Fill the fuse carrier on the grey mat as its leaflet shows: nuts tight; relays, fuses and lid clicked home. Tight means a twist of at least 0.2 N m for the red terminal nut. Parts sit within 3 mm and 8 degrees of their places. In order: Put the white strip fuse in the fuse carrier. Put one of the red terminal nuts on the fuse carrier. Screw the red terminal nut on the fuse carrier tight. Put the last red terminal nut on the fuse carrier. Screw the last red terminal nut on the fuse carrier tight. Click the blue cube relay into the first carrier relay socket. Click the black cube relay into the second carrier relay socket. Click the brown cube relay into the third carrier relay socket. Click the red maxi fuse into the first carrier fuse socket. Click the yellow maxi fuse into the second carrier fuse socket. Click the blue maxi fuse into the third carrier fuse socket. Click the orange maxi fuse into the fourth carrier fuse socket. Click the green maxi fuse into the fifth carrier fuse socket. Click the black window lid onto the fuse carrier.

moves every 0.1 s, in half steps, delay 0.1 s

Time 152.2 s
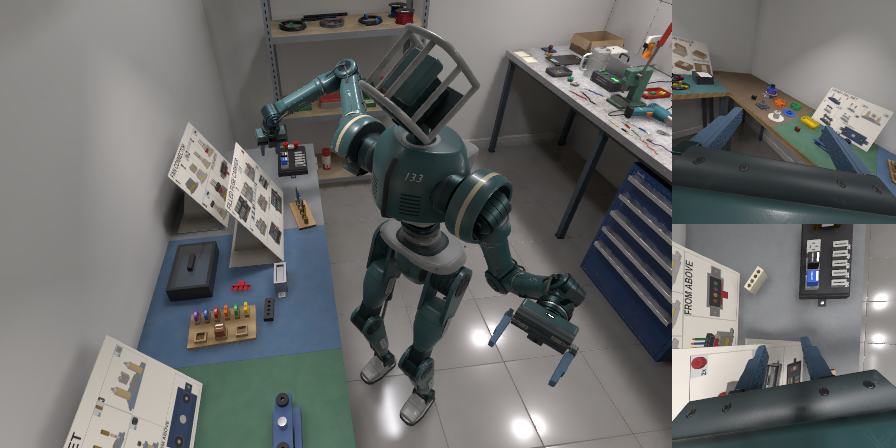C540 R423706601479591535592507538046e502630601 L580680354433507426426494567110e612726451

R500486362483476499500
R503490361483476499500
R504494359482474501500e460524502
R505496362482474501500e450530499
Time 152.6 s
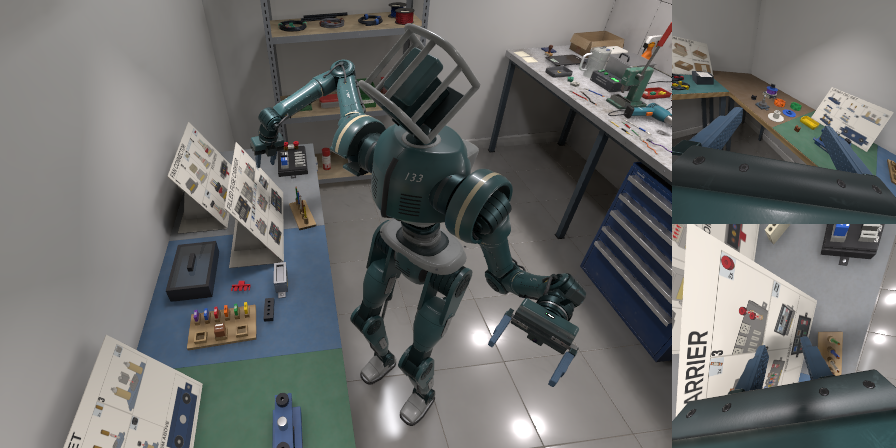C540 R423703572475595521585511552046e498630600 L580680354433507427426494567110e612726451

R507500361482474501500e439528495
R507504361482474501500e430532491
R507506363483474503500
R505508362483474503500
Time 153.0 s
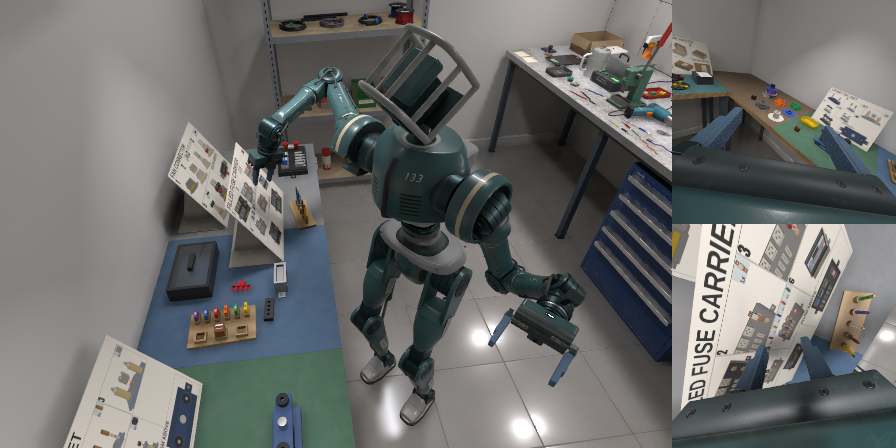C540 R425702543472596504573519565046e485637599 L580680354433507427426494567110e612726451

R505510362482472505500
R505512362484472506500
R504514364488472508500
R501516365490472509500
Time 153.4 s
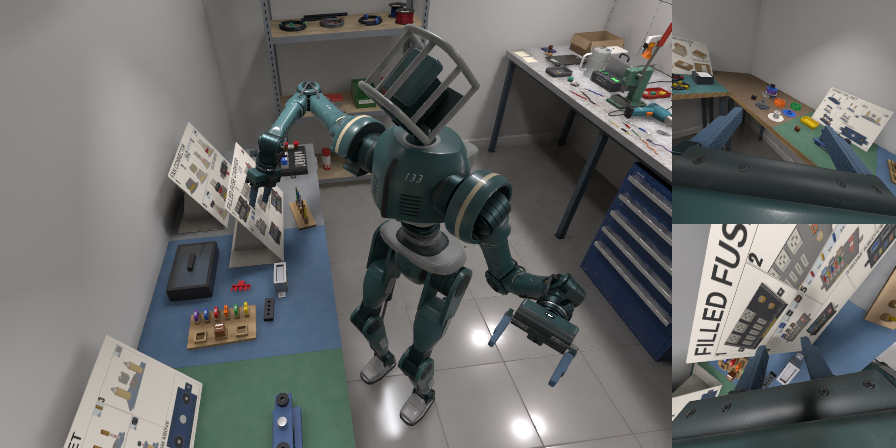C540 R426704514469594487558529576046e465646592 L580680354433507427426494567110e612726450

R495520364491472509500
R492522367495472511500
R489526368499472513500e426566386
R484530370502472514500
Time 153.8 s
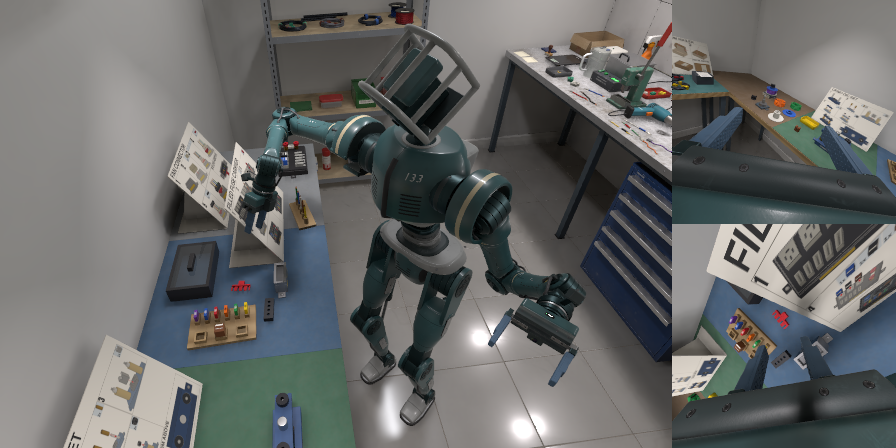C540 R425708485467591475540537584046e445662574 L580680354433507427426494567110e612726450

R476536373508472517500
R471542380514472517500
R461548386521472516500
R454552392526472516500
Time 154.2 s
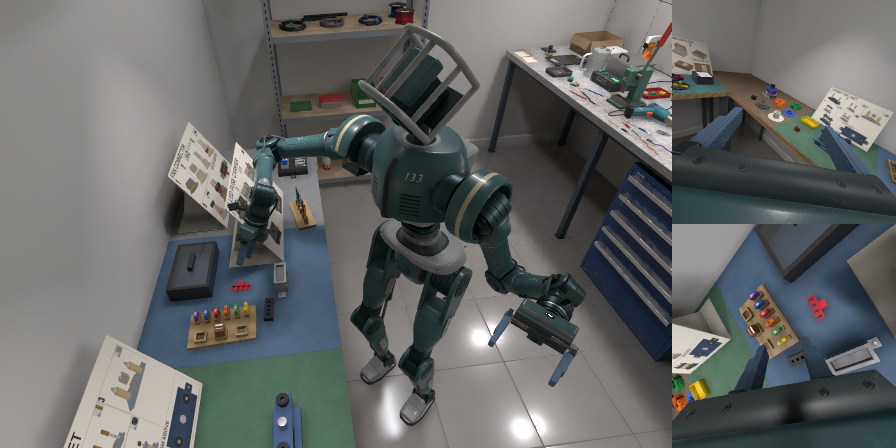C540 R420716459463589473518535592046e434674548 L580680354433507427426494567110e612726451

R450558397528472515500e495514375
R449562403530474516500
R451564413530476516500
R457562424527478512500
